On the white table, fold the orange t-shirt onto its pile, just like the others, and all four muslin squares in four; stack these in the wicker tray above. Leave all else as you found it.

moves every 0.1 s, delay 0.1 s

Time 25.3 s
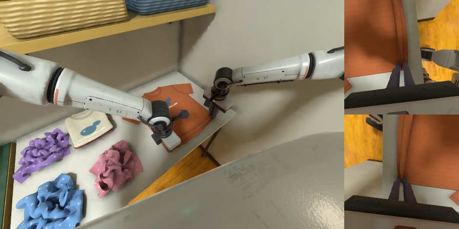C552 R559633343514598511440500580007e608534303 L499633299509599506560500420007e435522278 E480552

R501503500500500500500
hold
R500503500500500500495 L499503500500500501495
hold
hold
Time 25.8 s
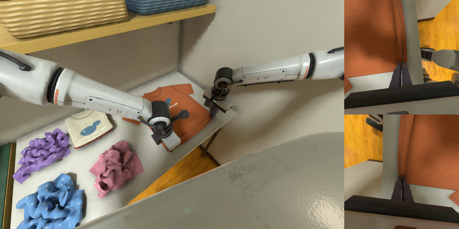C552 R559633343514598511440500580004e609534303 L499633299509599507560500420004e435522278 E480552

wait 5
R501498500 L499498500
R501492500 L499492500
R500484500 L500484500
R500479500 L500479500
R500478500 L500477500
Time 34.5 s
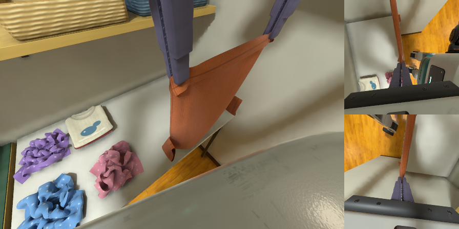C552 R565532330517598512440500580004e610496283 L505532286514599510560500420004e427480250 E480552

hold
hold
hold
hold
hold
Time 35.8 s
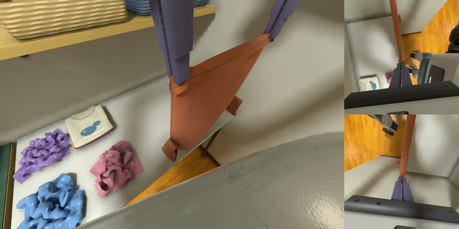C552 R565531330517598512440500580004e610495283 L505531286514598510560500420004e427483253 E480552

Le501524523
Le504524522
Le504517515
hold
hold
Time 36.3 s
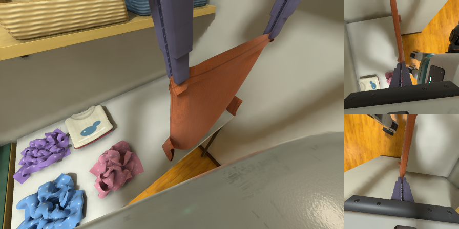C552 R565531330517598512440500580004e610495283 L505531286514598510559500420004e428495264 E480552

hold
B507500500
B520500500
B531500500
B531500500
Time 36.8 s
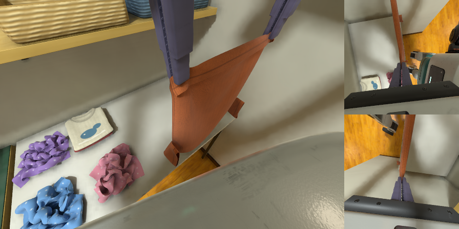C552 R564531330517598513440499580004e610496284 L505531286514598511560501420004e427495265 E480552

B520500500
hold
hold
hold
hold
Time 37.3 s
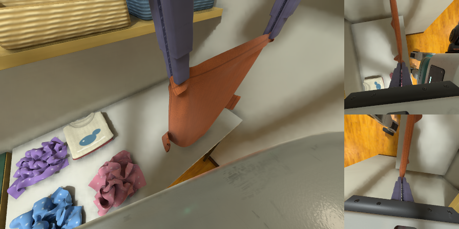C552 R564531330517598513440500580004e610496283 L505531286514598510560500420004e428495265 E480552

hold
hold
hold
hold
hold
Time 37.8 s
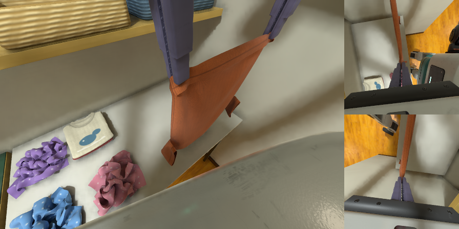C552 R565532330517598512440500580004e610496283 L505531286514599510560500420004e428495264 E480552

R495504502501500501500 L495504502501500501500e494496495
R489509504503500502500 L489509504503500502500e489493491
R484514507504500503500 L484513507504500503500e486498493
R481517510505500504500 L482517509505500504500
R483519513506500505500 L483519512506500504500
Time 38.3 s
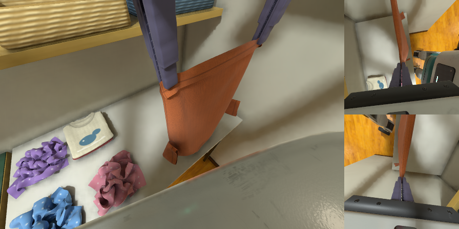C552 R559536332514598517441495580004e610496284 L499536288510598515560506420004e424493262 E480552

R486519514506500505500 L486520514506500504500
R488520514506500505500 L488520515506500505500
R489521515506500505500 L489521515506500505500
R489521515507500505500e507516506 L489521515506500504500
R488521515507500505500e506517507 L488521515506500505500
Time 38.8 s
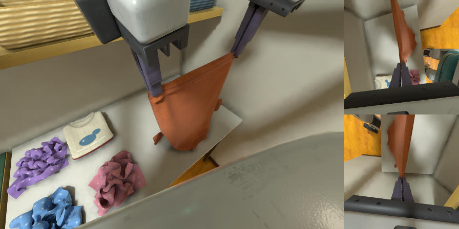C552 R552546339506596527442482579004e612501286 L493546295503597525559519421004e419497262 E480552

R488522515506500505500e505514505 L488521515506500505500
R489521515506500505500e504511503 L489521515506500505500
R489521515506500505500e504510502 L488521515507500504500
R488520516506500505500e503509503 L488520515507500504500
R488520516506499505500e502508503 L488519515506500504500
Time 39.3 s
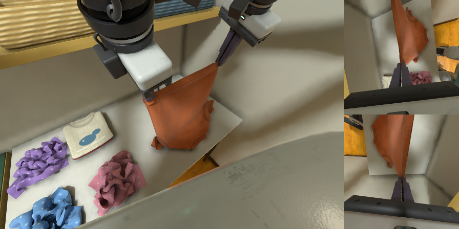C552 R546558348498592538444467576004e614508289 L486558304495593536556533424004e416500263 E480552

R488519516506499505500e501508504 L488520516505500505500
R488519515506500504500 L488520516505500505500
R488519516506500504500 L488519516506500504500
R487519516506500505500 L487518516506500504500
R487519516506500505500 L487518517506500504500
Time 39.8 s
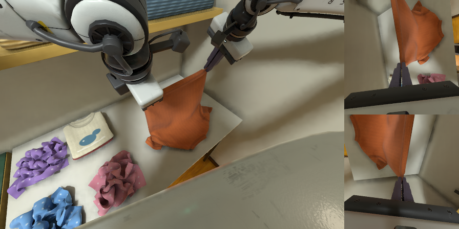C552 R539570357491587548447455572004e613512292 L480570313487588546553546429004e415504265 E480552

R488518517506500504500 L488518517506500504500
R488518517506500504500e497513509 L487518516505500504500
R487518517506500505500 L487518517505500504500
R488517517506500505500 L488517517506500504500
R490513513505500504500 L490514513505501503500
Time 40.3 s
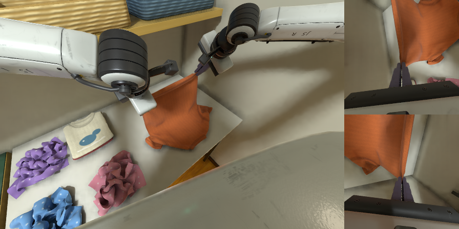C552 R532581367483580558451442566004e611517297 L472581323480581556549558434004e414509267 E480552

R493509508 L493509508503501502500
R496504504 L496504504
R499501501501500501500
hold
hold
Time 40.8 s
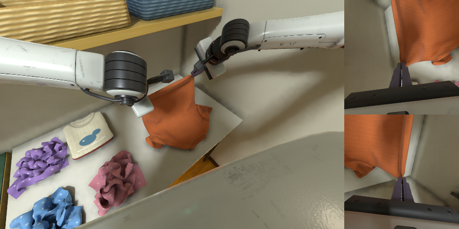C552 R529584371481577561453438563004e609519299 L469584327478578559547561436004e414511268 E480552

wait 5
R501500501
R503500500 L502500501501500501500 B500500502
R504500500 L503500501 B500500506
R505500500500501500500 L504500501500501500500 B500500510
R507500499500502500500 L505500502 B500500513
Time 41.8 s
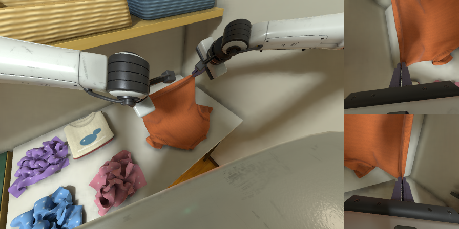C552 R530584371481577561453438563004e610520298 L470584327478577559546562437004e415511269 E480552

R510499498500502500500 L507500502500502500500 B500500516
R513500498500502500500 L510500503500503500500 B500500519
R516500497500503499500 L511499503500503500500 B500500520
R518500497500504499500 L513500504500503500500 B500500520
R519500496500504500500 L515500504501503500500 B500500520
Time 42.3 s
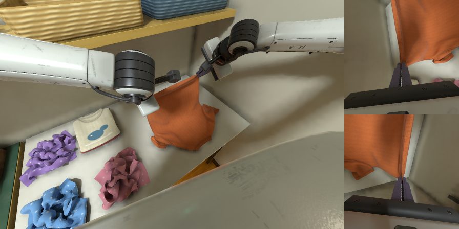C552 R536584370484577561456439565004e614522295 L474584328481578560544561434004e417512270 E480552

R520500496500504500500 L515500504501504500500 B500500519
R520500496500503500500 L515499504500504500500 B500500517
R519500496500503500500 L514500503500503500500 B500500515
R517500496500503500500 L513500502500503500500 B500500511
R514500497500503500500 L511500502500503500500 B500500507
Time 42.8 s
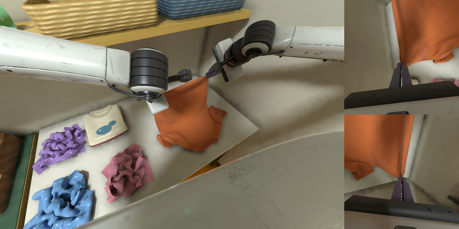C552 R546584367487577562460439568004e621526289 L482584330484578561540562432004e422513272 E480552

R512500497500503500500 L509500502500503500500
R510500497 L507500501
R507500498501501500500 L505500501501501500500
R504500499 L503500501
L501500500
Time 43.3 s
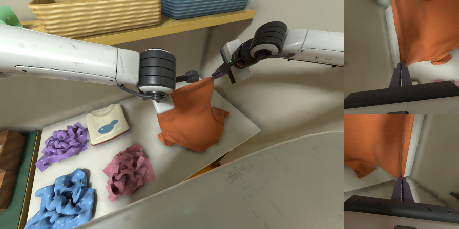C552 R553584365490577563463438570004e624530285 L487584331487577562537562431004e425513273 E480552

hold
hold
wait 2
R498504503 L498504504
R496509507501500501500 L496509507501500501500
R494514511502500501500 L494514510502499502500
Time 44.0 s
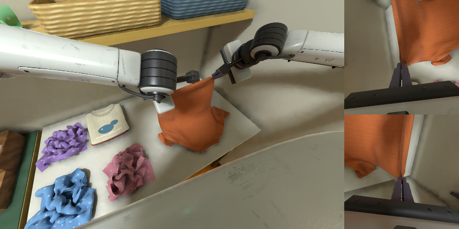C552 R553585366490577563463438570004e624530285 L487585332487577562537562431004e425513274 E480552

R493517513503500501500e496505508 L494517513502499503500
R493518513503500502500 L493518514502499503500
R493518514503500502500 L493518513502499502500
R492518514503500502500 L492518513503499502500
R492518514503500502500 L492518514502499502500
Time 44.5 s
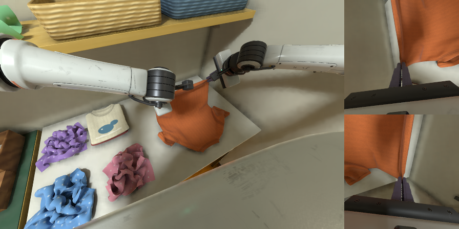C552 R550594373489574567465434567004e621531290 L484594338482575564535566433004e427519276 E480552

R493518513503500501500 L493518514502499502500
R493518513503500501500 L493518513502500502500
R492517514503500502500 L492517514503500503500
R492517514502500502500 L492517514502499502500
R492518514502500501500 L492518513502499502500
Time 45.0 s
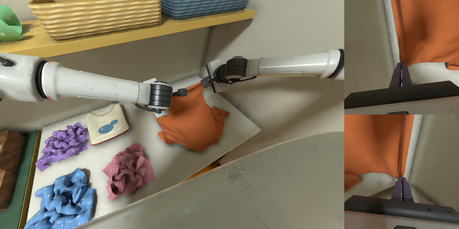C552 R546603380487570570467431564004e615533297 L480603345479571567533569436004e430526278 E480552

R492518514502500501500 L492518513502499502500
R493517513502500501500e486504512 L492518514
R493517513 L493517514501500500500
R493517514501499501500 L493517513
R493518514501500501500 L493517513501501501500
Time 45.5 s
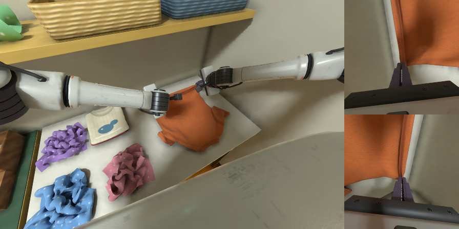C552 R541614389486568572468428561004e608535304 L475614354476569568532572439004e432533279 E480552

R492518514501500501500 L493518514
R492517514 L492518514501500500500
R493517513501500500500 L492518514502500500500
R493516513502500501500 L493517513
R494513511 L494513511501500501500
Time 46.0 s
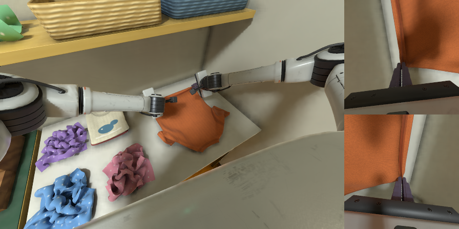C552 R538623396485567573468427560004e600541309 L472623361475568569532573440004e433541280 E480552

R496509507 L496509507
R499505503 L498504503
L499501501
hold
hold
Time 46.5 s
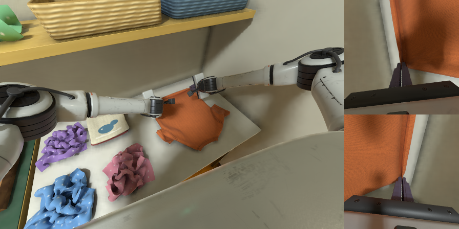C552 R536629400484566574469426559004e596544311 L469628365475567570531574441004e435545280 E480552

R499497501500500500514 L500498501500500500514
R499495502500500500519 L499496501500500500519
R498495503 L498494503
R498494504500500500534 L498494504500500500534e500494500
R497494505 L497495505e500495500
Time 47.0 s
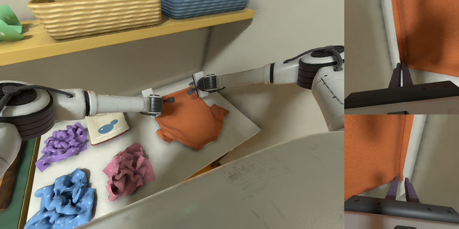C552 R535627401484566574469426559033e596543311 L469627366475567570531574441016e434544280 E480552

R497495506500500500514 L497495506500500500525e500497500
R497496507 L497496507e500499500
R496497507500500500508 L497497507500500500508e501498500
R496498507 L496498507
R496499508 L495499508
